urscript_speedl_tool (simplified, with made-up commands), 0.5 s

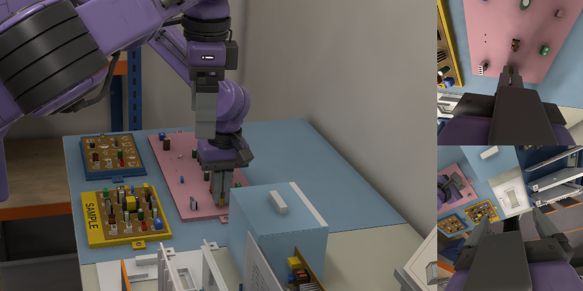R -7 369 861, 0 100 0, 9 0 -100, 94. L 33 649 1106, 0 100 0, 96 0 27, 8. Base. Camera 1484, 2 44 90, 100 -4 0

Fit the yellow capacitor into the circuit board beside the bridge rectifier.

right: speedl(in_tool([0.000, 0.000, 0.000, 0.00, 0.00, 0.00]), a=5)
right: rq_move(0)
left: speedl(in_tool([0.156, -0.065, -0.060, 0.00, 0.00, 0.00]), a=5)
left: rq_move(241)
set_base([0.000, 0.000, 0.000])
